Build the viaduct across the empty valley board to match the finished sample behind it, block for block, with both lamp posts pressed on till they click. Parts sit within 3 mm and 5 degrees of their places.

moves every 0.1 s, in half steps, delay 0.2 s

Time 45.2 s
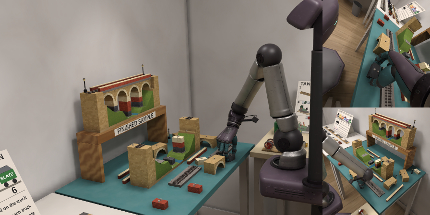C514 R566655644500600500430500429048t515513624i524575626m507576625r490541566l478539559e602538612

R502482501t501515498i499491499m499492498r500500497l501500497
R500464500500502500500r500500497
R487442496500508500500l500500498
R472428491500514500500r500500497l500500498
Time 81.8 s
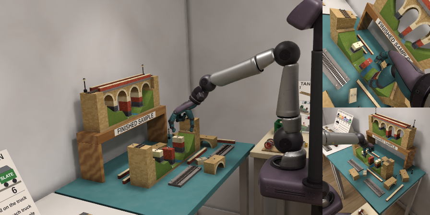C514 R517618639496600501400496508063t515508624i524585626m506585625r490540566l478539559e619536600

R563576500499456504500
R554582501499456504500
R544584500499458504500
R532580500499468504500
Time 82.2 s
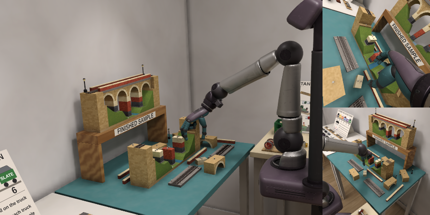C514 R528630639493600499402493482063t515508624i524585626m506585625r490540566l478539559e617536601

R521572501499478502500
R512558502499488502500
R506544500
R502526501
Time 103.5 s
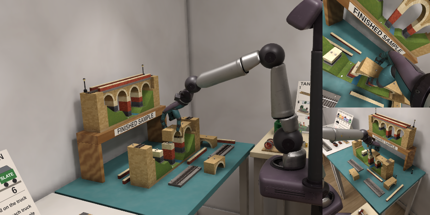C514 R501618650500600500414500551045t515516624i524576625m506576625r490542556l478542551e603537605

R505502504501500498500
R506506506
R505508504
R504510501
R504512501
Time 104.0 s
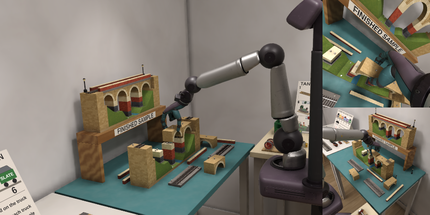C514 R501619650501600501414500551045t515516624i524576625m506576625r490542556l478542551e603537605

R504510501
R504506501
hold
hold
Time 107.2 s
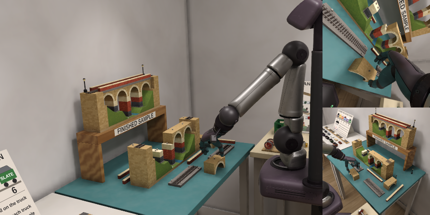C514 R545640619525591533420500561063t514508624i524586625m506586626r490540566l478539559e623536600

R502510501
R502522501
R502532501
R502532501t501505500i500495500m500495500
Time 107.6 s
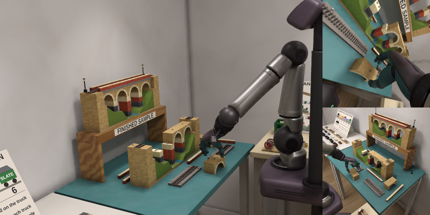C514 R545642619525591533420500561063t514508624i524586625m506586626r490540566l478539559e622536600

R502528501
R502522501i500495500m500495500
Rt500504500i500495500m500495500
R502506501t500504500i500495500m500495500
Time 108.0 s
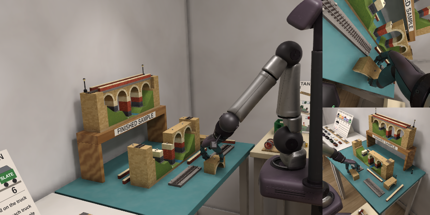C514 R545647619525591533420500561054t515512624i524581625m506581626r490540566l478539559e617536600

Rt500504500i500495500m500495500
Rt500499500i500495500m500499500
Rt500506499i500497500m500497499r500500499
Rt501515498i499495499m500494498r500500497l501500498
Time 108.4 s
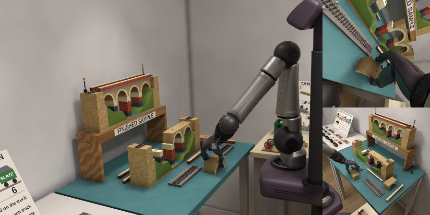C514 R545648619525591533420500561048t515514625i524576626m506577626r490540566l478539559e616536600

Rt502522496i499492498m500491497
Rr500500497l501500497
Rt501521496i499490498m500489497r500500497
R499500502l500500498
Rr499500497l500500498
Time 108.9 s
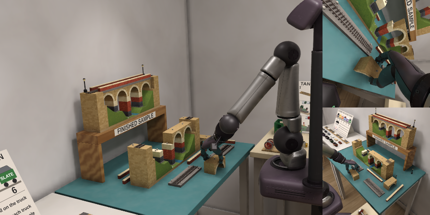C514 R545648619525591533420500561045t515516624i524576625m507576625r491540562l479539556e616536600

hold
Rr500500497l500501498
hold
Ri499490499r500501498l500501498
hold
R502492501
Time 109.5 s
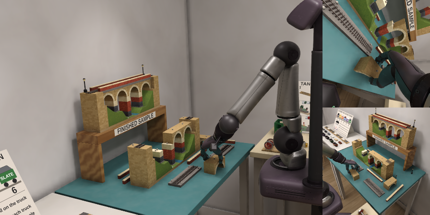C514 R545648619525591533420500561045t515516624i524576625m507576625r490541558l478541553e616536600

R502476501t502521496r500501499l500501499
R496456499
R485438493
R464428482500498500500r499501499
R439428467500496500500
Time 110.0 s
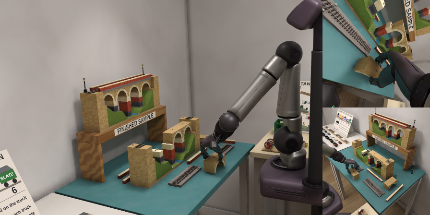C514 R544643619524591533420500561045t515516624i524576625m507576625r490542557l478542552e621536600

R418436456500494500500
R402448447500492500500
R393456448500492500500
R388458457500492500500
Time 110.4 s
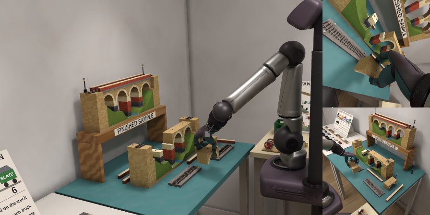C514 R533632613524591533419500559045t515516624i524576625m507576625r490542556l478542551e616536600

R385458479500494500500
R386454507500494500500
R393454538499494502500
R403456563499492502500
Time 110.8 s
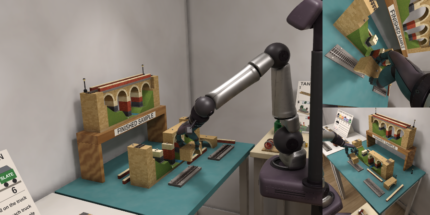C514 R514624606523591534417500555045t515516624i524576625m507576625r489542556l478542551e601538600

R416460576
R428464577499494502500
R441472571
R452486562
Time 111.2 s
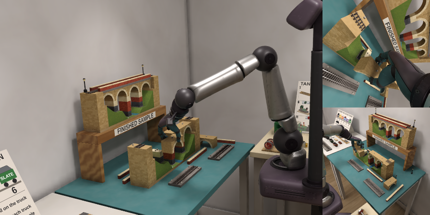C514 R498618615522591535415501552045t515516624i524576625m507576625r489542556l478542551e594539602

R467502548502498501500
R481520532
R497524516
R502516507499500502500
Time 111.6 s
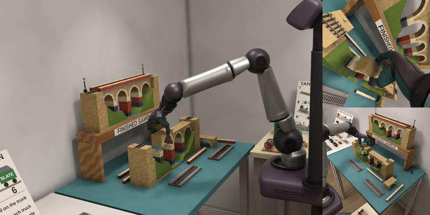C514 R488616626521591535414500551045t515516624i524576625m507576625r489542556l478542551e587542605

hold
hold
hold
hold
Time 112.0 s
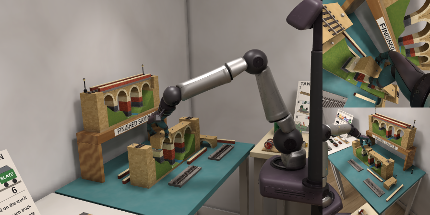C514 R488619628521591535414500551045t515516624i524576625m507576625r489542556l478542551e587542605

hold
R504498499
R504496499
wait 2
Rt501521496m499490498r500501500
hold
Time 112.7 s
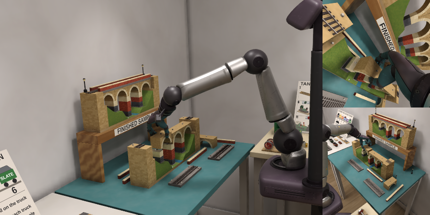C514 R488618628521591535414500551045t515516624i524576625m507576625r489542556l478542551e587542605

hold
R503500503
R506502506497498501500
R506504508
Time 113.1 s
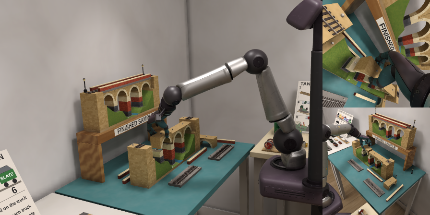C514 R488618628520591535414500551045t515516624i524576625m506576625r490543556l478542551e587542605

R506506506
R503510503
R504512501
R502512501
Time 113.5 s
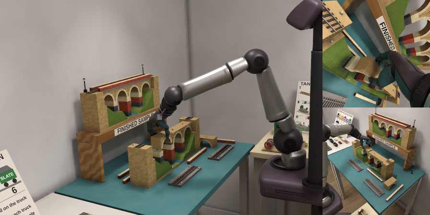C514 R488619629520592534413500550045t515516624i524576625m506576625r490543556l478542551e588542605

hold
hold
hold
Rt500512499i500494499m500494499
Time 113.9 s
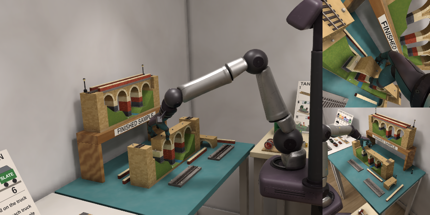C514 R488621629520592534413500550046t515515624i524576625m506576625r490543556l478542551e587542605

R504498501t500501500i500499500m500499500
Rt500498500i500502500m500502500
R504496501t500497500i500504500m500504500
Rt500494500i500508500m500508500r500499502l500499501
R502494501t500494500i500507500m500507500r500497503l501498503
R500480500t500497500i500504500r500498506l500499502
R502464501499502502500t500498500i500502500m500503500r500500504l501499505
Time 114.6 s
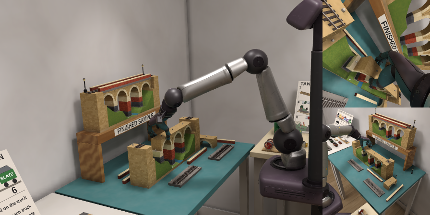C514 R489621629520592534413500550057t515510624i524582626m506582626r490542557l478541552e587542605

R520446504497506501500r500500503
R544440512495510503500r500500502l500500503
R575452521492520504500i500501500r500500502l500500502
R596474527491530508500r500500502
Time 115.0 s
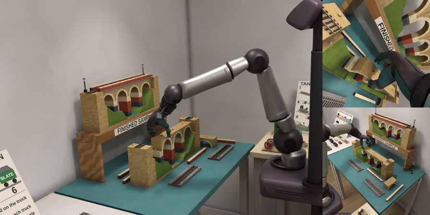C514 R490615629520592533414500551063t515508624i524585626m506586626r490541562l479540557e591540605

R602498529489540509500r500500502
R598508528488542511500r500500502l501500501
R594514527488544511500
R594516527488544511500
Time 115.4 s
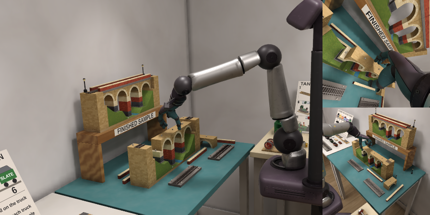C514 R505611633521595524425499566064t515507624i524586626m506586626r490541565l478540559e604537603

R594520527489544513500
R594520529489542513500
R592522534491542514500
R587522541491542514500
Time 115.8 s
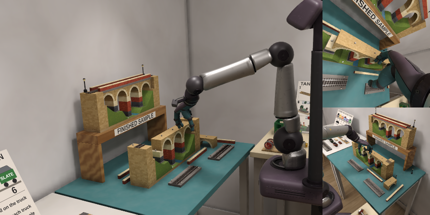C514 R521614637518598513444500583064t515507624i524586626m506586626r490541566l479540559e615536601

R583524548493544515500
R579526555495544515500
R572526564495544515500
R561528571497542516500
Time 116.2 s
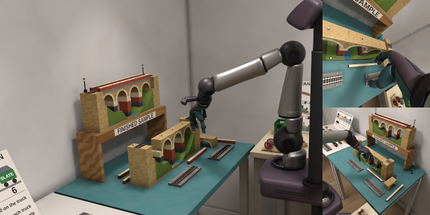C514 R535619643511599504467500594064t515507624i524586626m506586626r490541566l479540559e623536599

R550528578498542514500
R540528583499542515500
R529528590501544515500
R519526590503544518500
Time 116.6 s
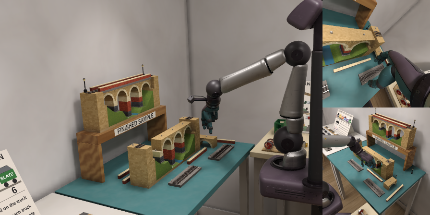C514 R545623655502600500492500600064t515507624i524586626m506586626r490541566l479540559e624536598

R508524591503544518500
R502524591503544516500
R499522592505542516500
R497524592506542515500
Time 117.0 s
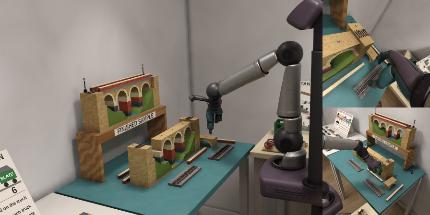C514 R548628671492600501519500598064t515507624i524586626m506586626r490541566l479540559e615536602

R498524594506540515500
R497526592506534513500
R498530583505524510500
R499534567504516506500
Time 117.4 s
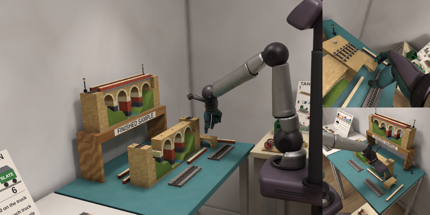C514 R546632687485599507542500591064t515507624i524586626m506586626r490541566l479540559e603538610

R500536544
R501536521
R500524506
hold
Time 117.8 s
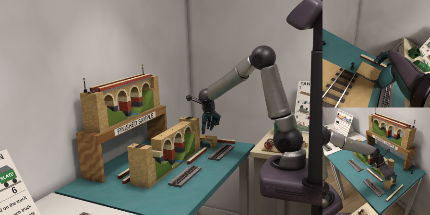C514 R546638698482598510551500586064t515507624i524586626m506586626r490541566l479540559e595540615

hold
R503500499
hold
hold
hold
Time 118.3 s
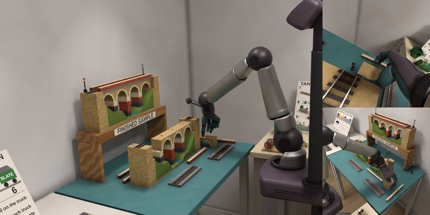C514 R546641699482598510550500586064t515507624i524586626m506586626r490541566l479540559e594541616

R503508499
R503518499
R503528497
R503530499t500505500i500496500m500495500
R503526499
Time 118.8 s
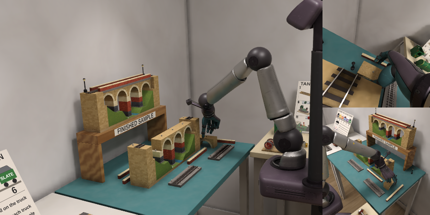C514 R546643699482598510551500586064t515507624i524586626m506586626r490541566l479540559e593541616

R502520501t500505500i500496500m500495500
Rt500504500i500495500m500495500
R501504498t500504500i500495500m500495500
Rt500504500i500495500m500495500
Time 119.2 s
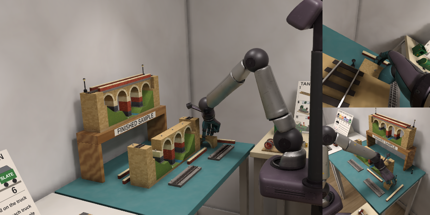C514 R546647699482598510551500586053t515513624i524581626m506580626r490541566l479540559e591542617

Rt500504500i500495500m500494500
Rt500501500i500499500m500499500
Rt500508499i500497499m500497498r500500499l500500499
Rt501516498i499494499m500493498r500500497l500500497
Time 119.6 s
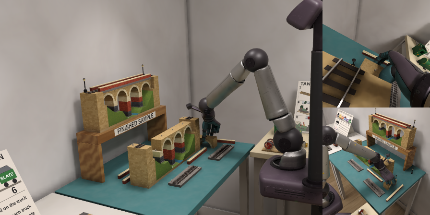C514 R546648698482598510550500586048t515514625i524577626m506577626r490541566l479540559e591542617

Rt501521496i499491498m500490497
Ri499491499r500500497
R504490501t501521496i499489498m500489497r500500497l501501498
R506474500l501501498
R518460489500498500500r500500497l501501498
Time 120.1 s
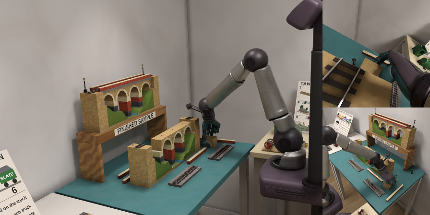C514 R546648698482598510550500586045t515516624i523576625m506576625r490541563l479540557e591542617

R538452473500494500500l500500498
R547450446501488498500r500501497l500500498
R541450421501478498500
R515452402501468498500r500501498l500501498
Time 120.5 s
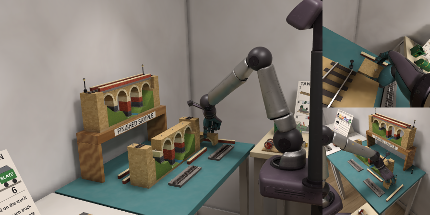C514 R549641696482598510549500587045t515516624i523576625m506576625r490541559l479541554e599539612

R486456394498462499500
R463458395498458499500
R448458396498456499500r500501499
R440458402498456499500
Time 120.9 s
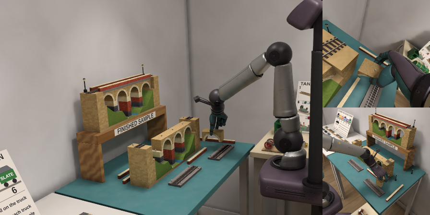C514 R552634682482598508535499594045t515516624i523576625m506576625r490542557l478541552e612536604

R434456407497456501500
R428456411497456501500
R427454415499454502500
R428452417499454502500
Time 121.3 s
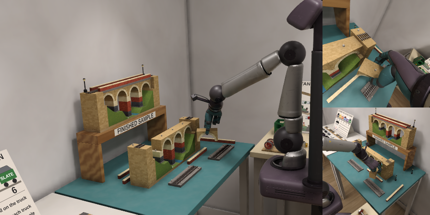C514 R540626662481598501506500600045t515516624i523576625m506576625r490542556l478542551e623536598

R431450421499454502500
R433446421497454501500
R439446423497454501500
R438446425497454501500
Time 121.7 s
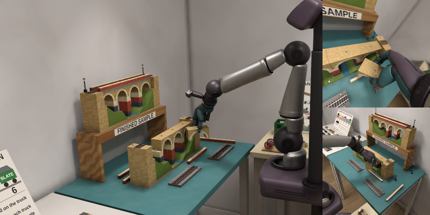C514 R528618648480598496479500598045t515516624i523576625m506576625r490542556l478542551e625536598

R438448427499454502500
R430452431499454502500
R422456436499454502500
R412460441499454502500
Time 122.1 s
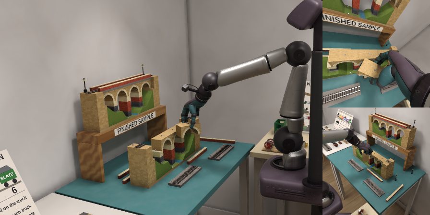C514 R517609634482598490453501588045t515516624i523576625m506576625r490542556l478542551e625536599

R404464445499454502500
R400468446499456502500
R400472446499456502500
R402478445499460502500
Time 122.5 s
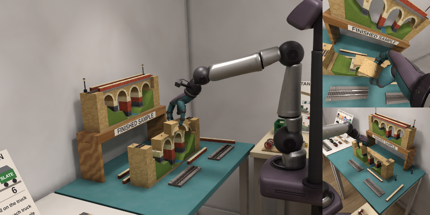C514 R501603624485598485431500572045t515516624i523576625m506576625r490542556l478542551e615536601

R409486445499466502500
R420502448499476502500
R438522457499486502500
R460536468t503521496
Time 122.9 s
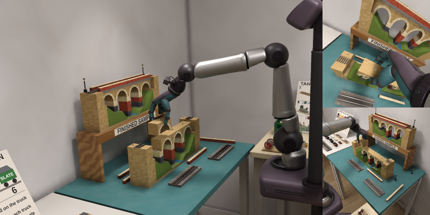C514 R484599614489598482416500554045t515516624i523576625m506576625r490542556l478542551e601538604

R480538483
R494530492499498502500
hold
hold
